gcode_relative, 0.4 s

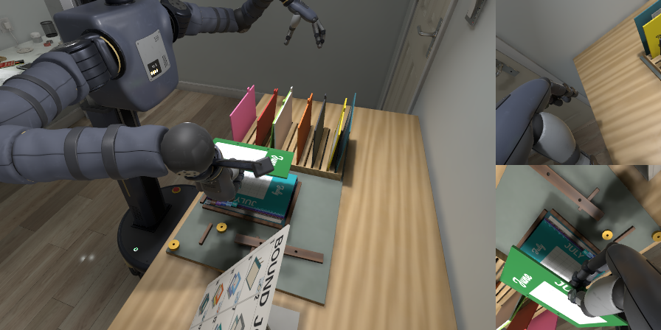R 477 -304 184, -1 95 -31, 1 -31 -95, 0, tips 15 40 124, 21 53 126, 7 53 125, -10 41 59, -19 35 60. L 514 325 249, 0 0 -100, -100 0 0, 96, tips 15 12 123, 21 -106 124, 4 -106 125, -12 -107 122, -28 -104 102. Base. Camera 634 -723 578, -23 72 -65, 96 29 -2

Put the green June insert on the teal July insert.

T1 G91 G1 X0.2 Y-0.6 Z-36.2 A8.7 B-0.1 C-2.5 S0.0
